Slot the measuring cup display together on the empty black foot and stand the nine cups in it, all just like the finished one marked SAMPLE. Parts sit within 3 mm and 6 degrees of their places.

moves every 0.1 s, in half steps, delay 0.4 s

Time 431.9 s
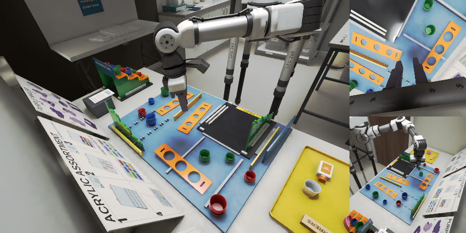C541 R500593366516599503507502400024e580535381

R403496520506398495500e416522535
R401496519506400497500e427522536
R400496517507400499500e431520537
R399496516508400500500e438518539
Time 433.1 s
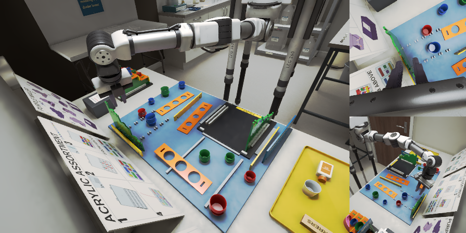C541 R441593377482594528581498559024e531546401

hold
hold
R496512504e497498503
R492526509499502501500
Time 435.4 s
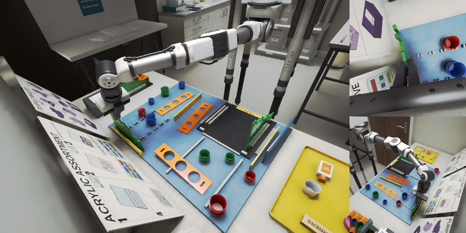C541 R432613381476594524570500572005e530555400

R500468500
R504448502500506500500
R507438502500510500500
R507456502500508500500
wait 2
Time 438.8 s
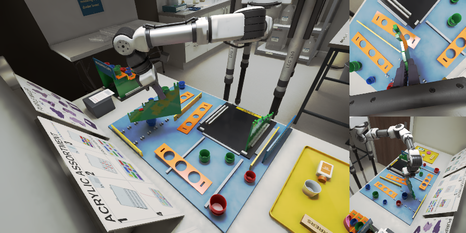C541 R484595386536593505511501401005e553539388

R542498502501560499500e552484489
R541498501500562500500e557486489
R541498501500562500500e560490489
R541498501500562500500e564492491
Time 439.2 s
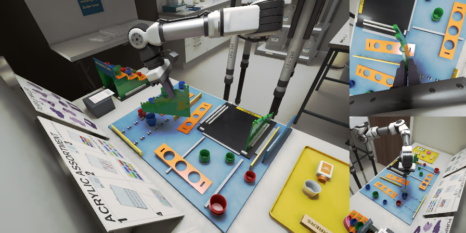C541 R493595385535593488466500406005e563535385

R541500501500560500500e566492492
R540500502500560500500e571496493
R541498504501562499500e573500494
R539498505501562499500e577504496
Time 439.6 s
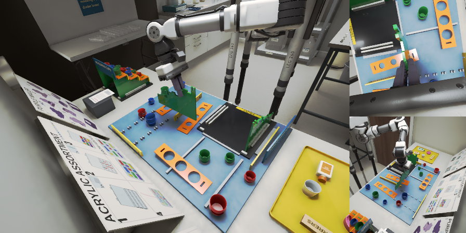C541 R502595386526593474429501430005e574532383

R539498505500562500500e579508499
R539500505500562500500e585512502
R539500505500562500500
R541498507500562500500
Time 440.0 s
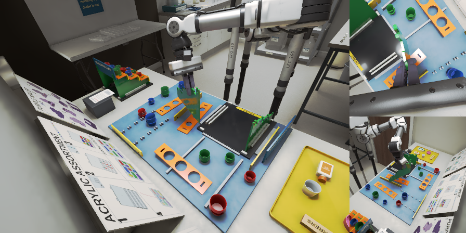C541 R510595386513593466406501467005e589531381

R539498508500562500500
R539500508500562500500e593532516
R539506508500560500500e591536521
R536522508500552500500
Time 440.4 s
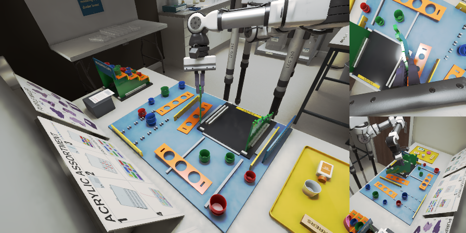C541 R518595387497593463401501511005e606533382

R529538506500544500500
R517546504500526500500
R504542502
R500524500
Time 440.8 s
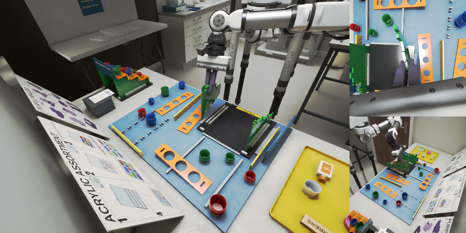C541 R527595389481593468415500553005e625540385

R499508501501500499500
R501500501
hold
hold
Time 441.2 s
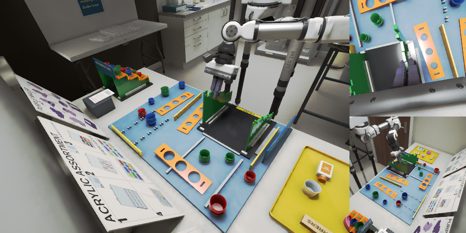C541 R531603390474593473428500569005e634549386

hold
R499506499499500501500
R500514497497502503500
R501518499
R500516500
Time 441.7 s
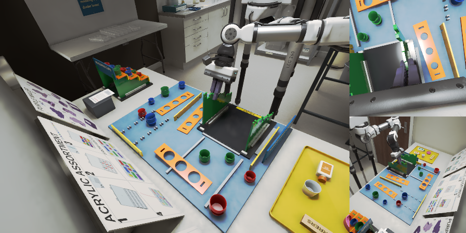C541 R531604390475593473428500569005e633549386

R503510503
R504506504
R505502503
R501504501501500499500
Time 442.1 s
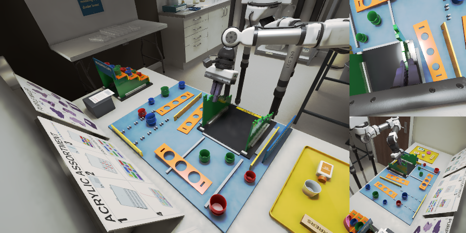C541 R531607390473592473428500570005e634551386

R499508499502500496500
R497510497503500495500
R497510497
R497510497501500499500
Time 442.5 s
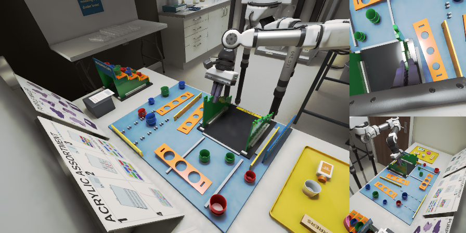C541 R531608390473592473428500570005e635552386

hold
R499504499
hold
hold
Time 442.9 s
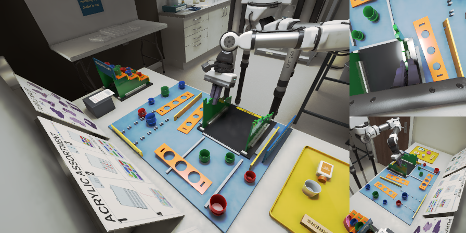C541 R531610390476594474428500569005e633552385

R499504499499500501513
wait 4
R500502500
R501492501e503490503
R500476500e505484503
R500458500e504478504
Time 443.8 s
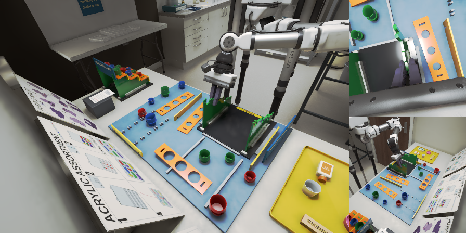C541 R530611389476594475428501569016e632553385

R500442500501500499500e500470506
R484440509504498496500e472462496
R455450527512496489500e425458476
R428484543518496484506e382466464
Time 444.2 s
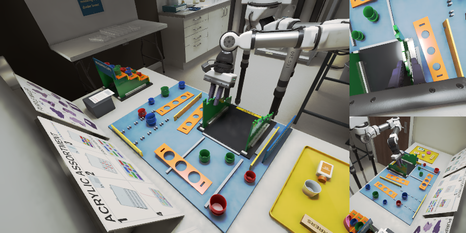C541 R530609389476594474428500569018e633551386

R414524550521494481500e361486461
R411556550521492481500e357510467
R414568550521492481500e358526477
R422574545518494484500e379538485
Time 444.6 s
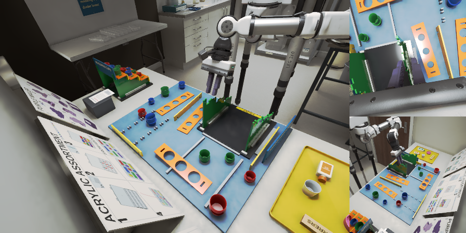C541 R527598392479595478427500568018e626544384

R436576539516494488500e404544492
R456570526512496492500e435540496
R479554513
R496534504
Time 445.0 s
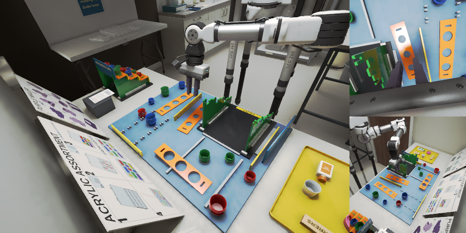C541 R509607402493599492424500565024e598544377

R500514500
hold
hold
R500516500
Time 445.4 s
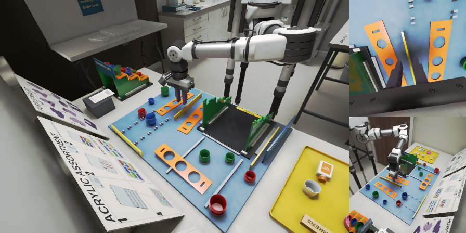C541 R499621408501600500422501563024e582552376

R500532500
R500544500
R500544500
R500536500
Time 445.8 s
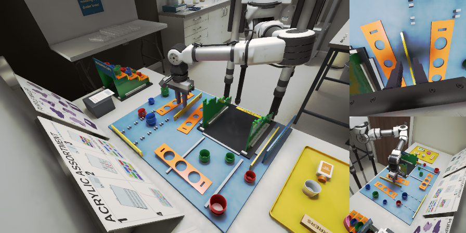C541 R499623408500600500422500563024e582553376

R500524500e497510500
R500512500e496498501
hold
R500500500
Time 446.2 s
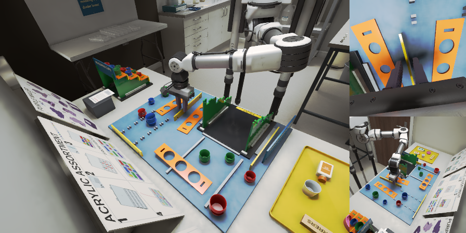C541 R499631408500600500422500563024e582558376

R500500500500500500476
hold
hold
hold
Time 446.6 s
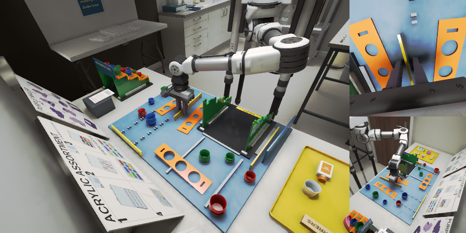C541 R499634408500600500422500563024e581559376

hold
hold
R500498500
R501484499
R503466500500498500500
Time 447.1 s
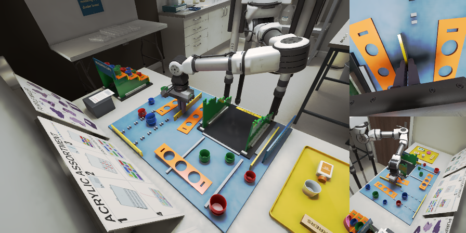C541 R499634408500600500422500563004e581559376

R512442505500494500500
R522430510501490499500
R518448508e520468501
hold
hold
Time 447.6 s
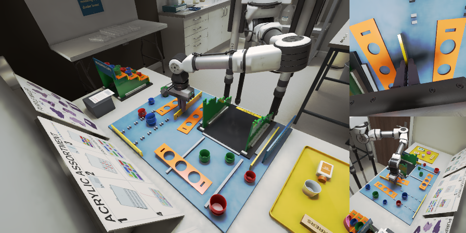C541 R499630408500600500422500562004e582558376

hold
R504482502500498500500
R514464504500494500500
R539448513500482500500
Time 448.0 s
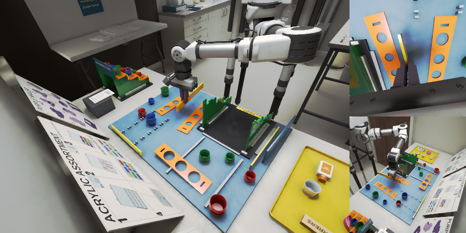C541 R502620409500600500419500559004e585552376

R567440521500470500500
R596444527500458500500e589456512
R615454526501448499500e608456519
R624466518501442499500e624466528
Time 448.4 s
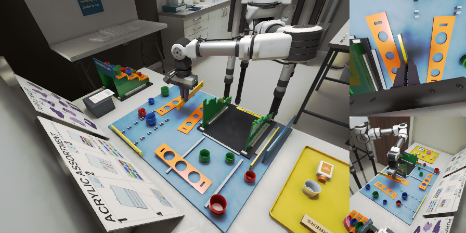C541 R503617410500600500418500557004e586550376

R624472507501442499500e634476539
R622476493501440499500e640486552
R619476483501440499500e645490566
R616480468501440499500e646498582
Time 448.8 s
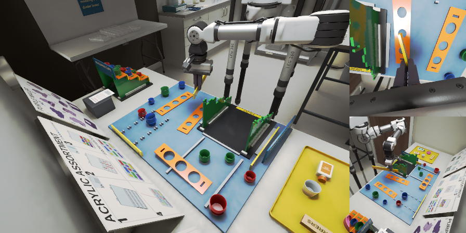C541 R521606414500600500405500533004e604542378

R613484455501440499500e636506593
R609492442501440499500e623512599
R606502432500440497500e606516598
R598522423500442497500e583522587
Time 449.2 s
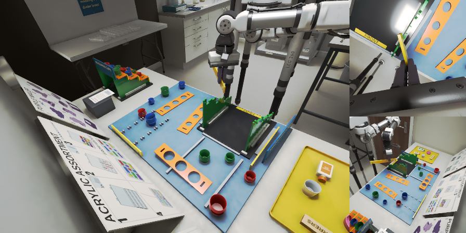C541 R546600414499600500400499491004e633539388

R586542423500448500500e561530571
R560564441500464500500e537534542
R535576464499480499500e519536515
R514568482499492499500e507532499
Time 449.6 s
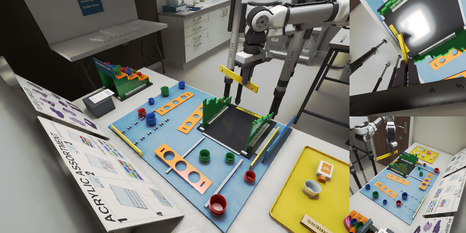C541 R568599403500600501413500451004e659541408

R503548492e506522497
R500524497
R500508500
hold
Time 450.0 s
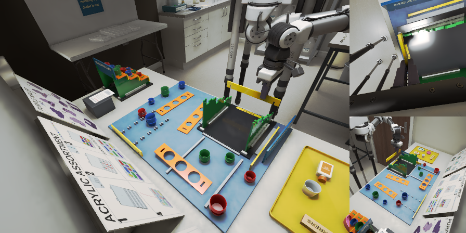C541 R582610391500600501429501429004e667548418

hold
R500506500
R500514500500498500500
R500520500
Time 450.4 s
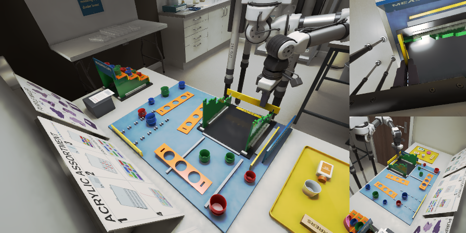C541 R582617390500600501430501428004e668551417

R500524500
R500524500
R499524501
R500524500499500501500
R500524500
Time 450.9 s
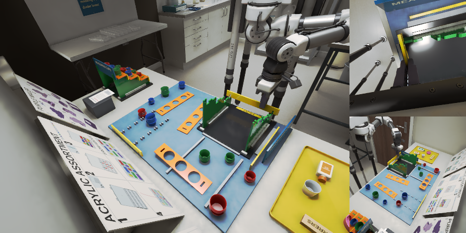C541 R582619390500600501431501428004e668552417

R500516500
hold
hold
R500502500500500500511
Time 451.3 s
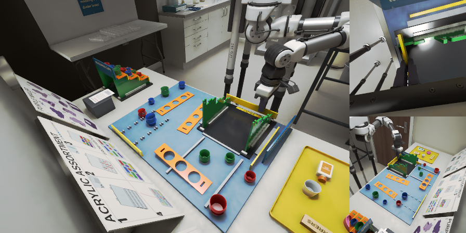C541 R582625390500600500431500428004e668555416

hold
hold
hold
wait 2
R500498500
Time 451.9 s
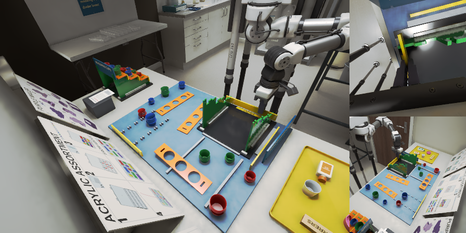C541 R582626390500600500431500428004e668556416

R500484500
R497464503e500476503
R484442512e488464492
R465428526501500499540e480458478
R437430543501502499540e457454452
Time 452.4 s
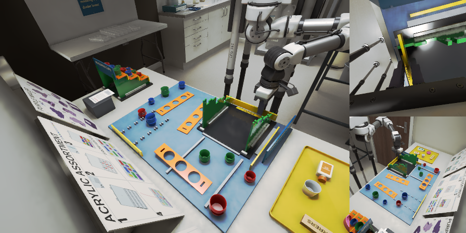C541 R582626390500600500431500428015e668557416

R412440555500508500540e433456428
R394452555500534500540e407464408
R384460547500562500540e387478400
R378464531500580500533e372488402
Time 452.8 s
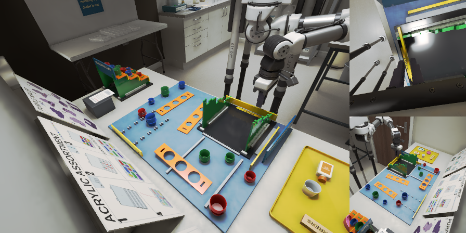C541 R579616393500600500431500428015e666550415

R374466516501586501500e365494415
R373472499503586500500e362502427
R374478482500586500500e364510441
R376494466499584501500e374522455
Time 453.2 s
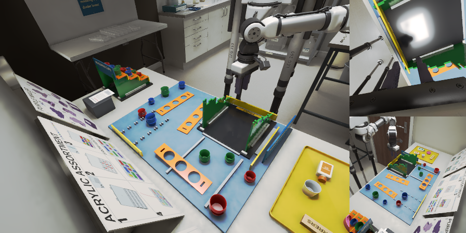C541 R558605403500600499416500445043e648542398

R382516452499580501500e387530467
R400550448501568501500e408548475
R421580450500554500500e430554482
R448600463499536501500e457558488
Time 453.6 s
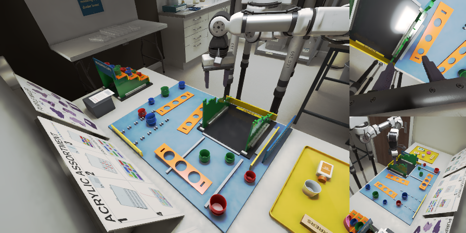C541 R532599404501600500400501504062e619542382

R472602477497520503500e482554492
R491582490e496544496
R500558494e499530499
R500530497e504514499
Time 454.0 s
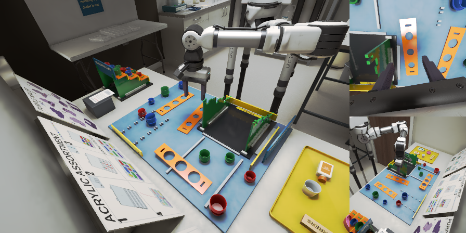C541 R511607394501600501414500551062e599551376

hold
R501500499500500500500
hold
hold
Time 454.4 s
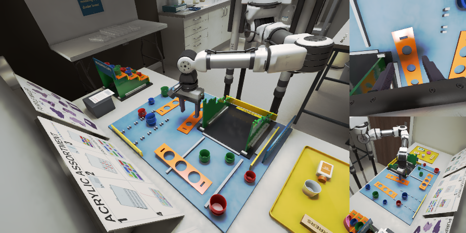C541 R507624391500600500419500559062e596560375

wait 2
R499516501
R499532501
R500546503
R501548501501500501500
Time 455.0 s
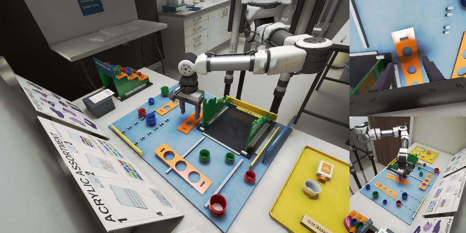C541 R507626391500600500419500559062e596560375

R500538503
R500526500
hold
R500504500
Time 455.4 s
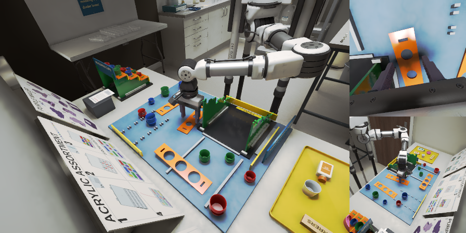C541 R507632391500600500419500559062e595563375

hold
R500502500500500500460
R500502500500500500460
R500502500500500500460
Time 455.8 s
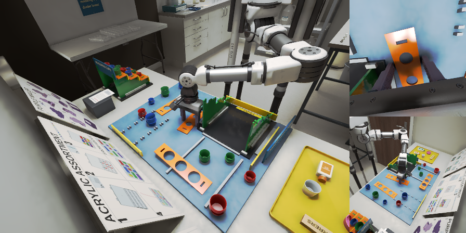C541 R507637392500600500419500559062e595567375

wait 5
R500500500500500500460
R500500500500500500490
R500494500500500500490
R500480500500500500490e497482500
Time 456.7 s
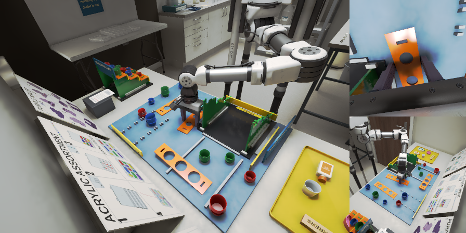C541 R507637391500600500419500559054e595567375

R500464500
R501454501
R503462503
R501480501
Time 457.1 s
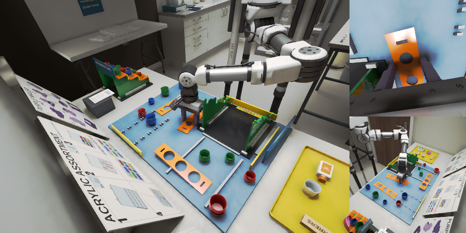C541 R507636391500600500419500559053e595567375

hold
hold
hold
hold
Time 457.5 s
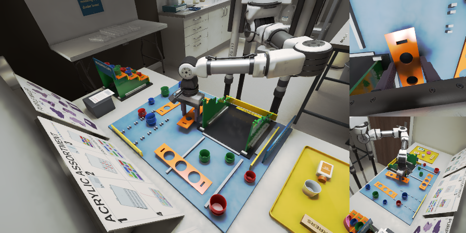C541 R508628392500600500419500559053e596562375

hold
R500480500
R501456501501498499500
R505424503501496499500e510458502
R511400506500494500500e512446505
R523380514500488500500e524438508
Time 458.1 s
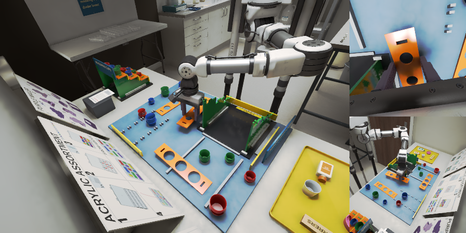C541 R508628392500600500419500559053e596562375

R537376523500480500500e530434513
R558384534501468499500e549432518
R577402541501458499500e568436525
R594432539500448497500
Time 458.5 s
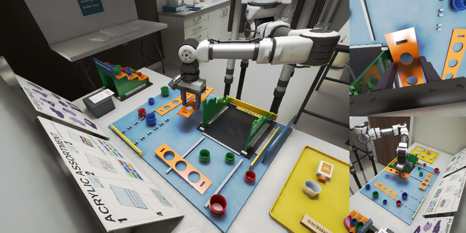C541 R509611393500600500417500556053e597555375

R604460536500442497500
R608488524501438499500e610482542
R607506512501436499500e616492549
R606520496501436499500e617502556
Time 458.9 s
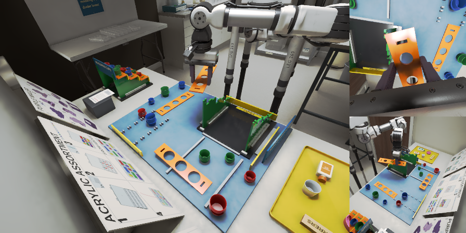C541 R522589400500600500406500534053e607541379

R606530483501438499500e617512565
R605538468501438499500e612520571
R603544456501438499500e603526577
R595556444500440500500e588530574
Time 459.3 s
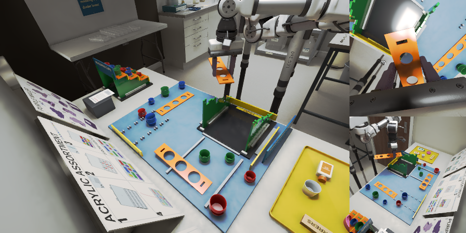C541 R544586404500600500400500491053e629536388

R588570440499446499500
R567582448499460499500
R540584464499476499500
R517570483499488499500e511532503
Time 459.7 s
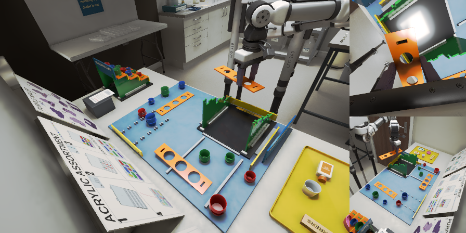C541 R565595397500600501414501448053e652540402

R505550493500496500500e501516499
R495532494
R489520491
R492510491
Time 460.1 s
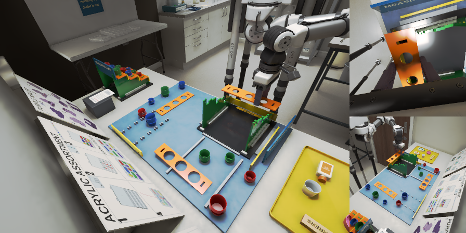C541 R577611388501600501430501428053e663549411

R497504497
hold
hold
R500504500
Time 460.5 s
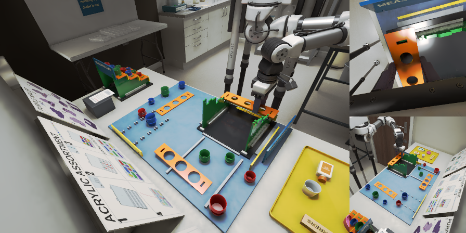C541 R576618386501600501431501428053e663552410

R500508500
R500510500
R499508499
R499508499
